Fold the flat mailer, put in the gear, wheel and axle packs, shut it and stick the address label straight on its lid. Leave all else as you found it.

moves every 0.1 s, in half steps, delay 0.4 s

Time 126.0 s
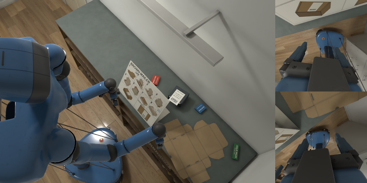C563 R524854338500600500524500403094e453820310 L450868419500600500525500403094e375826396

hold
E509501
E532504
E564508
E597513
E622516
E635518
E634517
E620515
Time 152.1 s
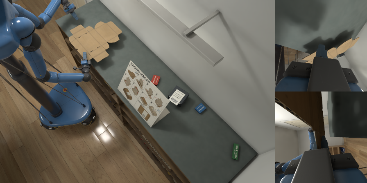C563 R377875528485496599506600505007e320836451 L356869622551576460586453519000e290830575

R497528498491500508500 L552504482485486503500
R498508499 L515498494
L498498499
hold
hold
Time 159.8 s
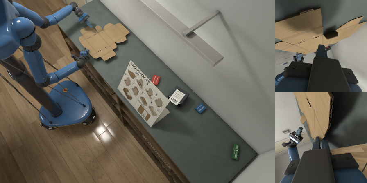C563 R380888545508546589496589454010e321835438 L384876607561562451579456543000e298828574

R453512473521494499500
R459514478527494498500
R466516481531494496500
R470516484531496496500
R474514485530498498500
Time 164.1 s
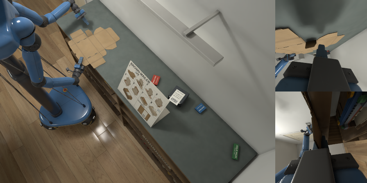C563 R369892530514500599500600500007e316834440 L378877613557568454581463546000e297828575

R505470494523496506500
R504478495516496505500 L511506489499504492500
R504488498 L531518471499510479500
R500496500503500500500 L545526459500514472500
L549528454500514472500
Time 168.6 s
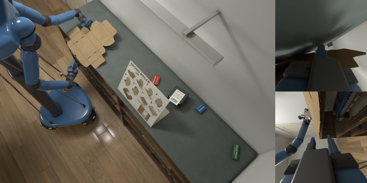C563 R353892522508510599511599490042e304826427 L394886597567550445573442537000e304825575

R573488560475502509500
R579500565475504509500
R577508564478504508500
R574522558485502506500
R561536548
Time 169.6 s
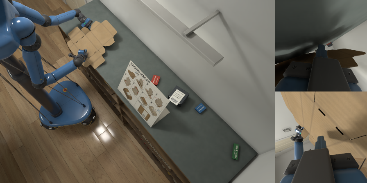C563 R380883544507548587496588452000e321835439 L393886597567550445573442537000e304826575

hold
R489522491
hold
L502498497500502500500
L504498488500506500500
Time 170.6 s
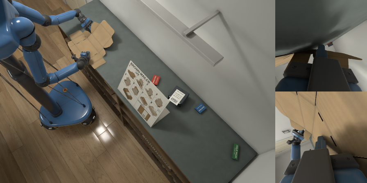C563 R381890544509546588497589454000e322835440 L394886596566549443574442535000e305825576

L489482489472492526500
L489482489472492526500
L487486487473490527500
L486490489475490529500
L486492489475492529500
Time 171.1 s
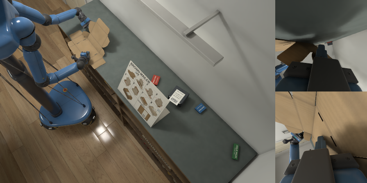C563 R381890544509546589497589454000e322835440 L391882592559548435581468549000e306824576

L486494489476492530500
L484496488478490531500
L486498489479490529500
L485500490479492529500
L485500490480492532500
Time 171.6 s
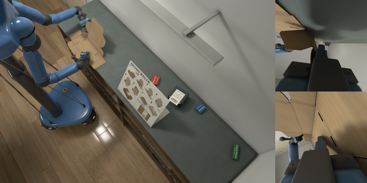C563 R381890544508546589497589454000e322835440 L387879589552546428580503560000e305824577

L485502490481492534500
L486504492482494532500
L486508492482494532500
L485510490484496530500
L483510489490498523500
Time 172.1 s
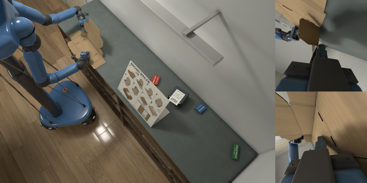C563 R381890544508546589497589454000e322835440 L383878587545546423568538563000e305824577

L483510486
L482508484509506492500
L481508482519510479500
L481510482523510475500
L482512484523510475500
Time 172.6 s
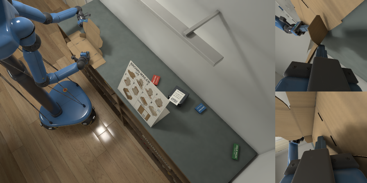C563 R380890544507546589497589454000e322835440 L379879585539545420553560559000e306823578

L484514485523512475500
L485516483525512474500
L485516483525512474500
L482520481524514476500
L476528476525514481500
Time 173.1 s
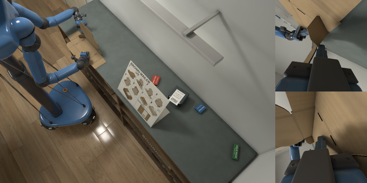C563 R380890543506546589497589454000e322835440 L375879583545548424568536564000e297830569

L475528473524510486500
L480528477514508496500
hold
hold
hold
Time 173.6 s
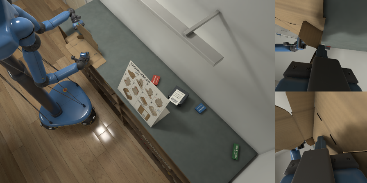C563 R379890543506546588497589454000e321835440 L372879581551553432579502561000e289834560

R506520512 L507512495490498513500
R506520518 L515506504480494522500
R507520523 L521500512475492526500
R507520526 L524496514475492526500
R505522527 L523496513476492527500
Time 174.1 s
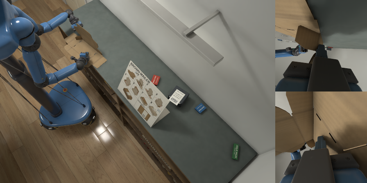C563 R379890542506547588497588453000e321835440 L370881579551554433579501561000e290834561

R498522522 L520496510476492530500
R496522515 L518498506478492531500
R494524511 L518500506481492531500
L517500511483494528500
L519500515488496521500
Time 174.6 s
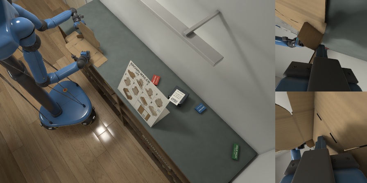C563 R381890546508547588496588453000e324836441 L374880584545549425570533563000e299829571

L517502521499500512500
L514502524507504501500
L515504527516508490500
L514506531523510480500
L512508533526510477500
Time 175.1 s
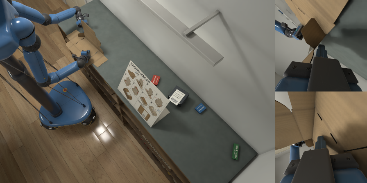C563 R382890547509546588496589454000e325836441 L378880587538546420556557560000e307822580

L511508534527510475500
L508508535527510475500
R489516501 L508508532525510474500
R482492496496496502500 L510508533525510474500
R471468485500496503510 L509506530523510477500
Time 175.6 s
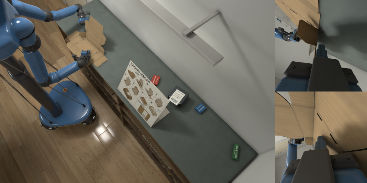C563 R382890547509546588496589454000e325836442 L381881594539553425568538563000e309819583

R453468466509498502507 L505502517514506486500
R437486445516498500509
R428496436520498498500
R428500436520500498509
R432502441521500499500
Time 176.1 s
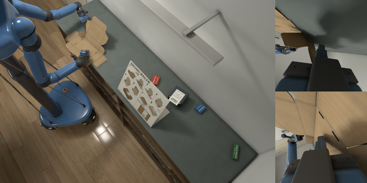C563 R378886545507546589496589455000e320834436 L383883603546560434579507561000e308820583

R435504446521500499505
R459512462525500497500 L500502503
R482524478530500498505
R496526489535500497500
R499526492532500498500
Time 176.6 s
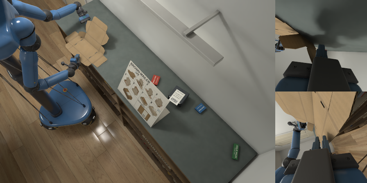C563 R358886528507529596498596471017e307825422 L383883602546560435579505561000e308820583

R504516495520500498500
R501504498
hold
hold
R528500507500496500497
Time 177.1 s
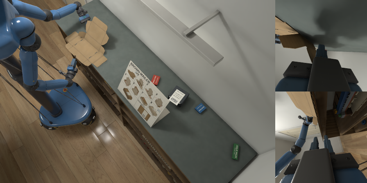C563 R354892523508501600500600499022e309830434 L383883602546560435579505561000e308820583

R557500515499492502497
R566500519498492503500
R561502520498494503497
R546500516499496502500
R522498507
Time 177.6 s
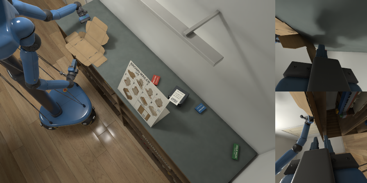C563 R358892524506500600500600500021e310832441 L383883602546560435579505561000e308820583

hold
hold
R499500502500500500484
hold
hold
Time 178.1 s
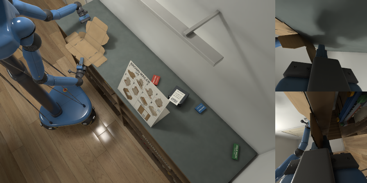C563 R370892528501501600498600499016e317835447 L383883602546560435579505561000e308820583

R501500498
R500498500496502502500
R499494502486504514500
R499492504477504525500
R501492506475506526500
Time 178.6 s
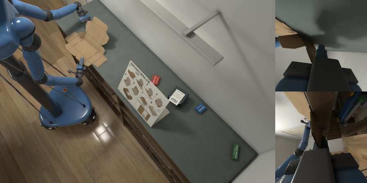C563 R370892528501501600498600499007e317835447 L383883602546560435579505561000e308820583

R501494506473506527500
R502494504474506530500
R502494504474506530500
R501496506474506530500
R502494507474506530500
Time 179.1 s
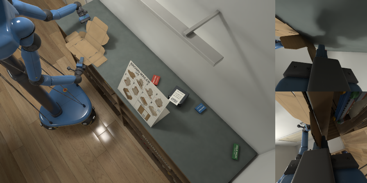C563 R370890529503519598481597482007e310832441 L383883602546560435579505561000e308820583

R502494507474506530500
R505496507475504531500
R505498507475504531500
R505496507475504531500
R503496505474502533500
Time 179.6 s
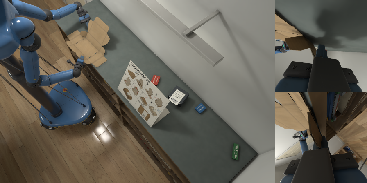C563 R371888531500542591456581462008e310831437 L383883602546560435579505561000e308820583

R505496504474500533500
R505498504477500533500
R503498505477500533500
R503498505475500531500
R505498504475500531500
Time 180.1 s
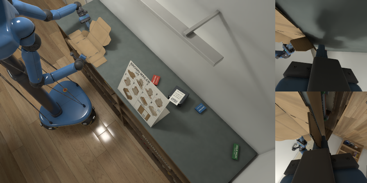C563 R372887532488561578435555447007e317834440 L383883602546560435579505561000e308820583

R506500505475500531500
R506500505475500531500
R506500505476500530500
R506502505478500531500
R505502507477500533500
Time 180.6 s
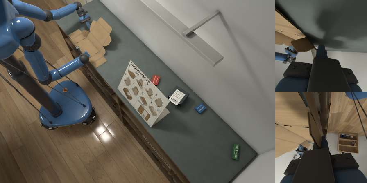C563 R373886533469571563424521439007e329837449 L383883602546560435579505561000e308820583

R503504505475500531500 L492506497506500499500
R505504504476500530500 L471524488518500499500
R505504504479500529500 L452534480530498498500
R503506502479500529500 L446522481535500492500
R503506502478500531500 L449506480536504490500
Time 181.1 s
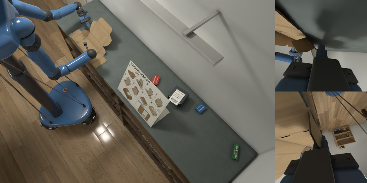C563 R375886535448571547423484438007e344838460 L383883602546560435579505561000e307821582

R503506502478500531500 L457498477536508490500
R503506505480502528500 L467494477530508491500
R502504504489502517500 L484496488517504495500
L498498496
hold
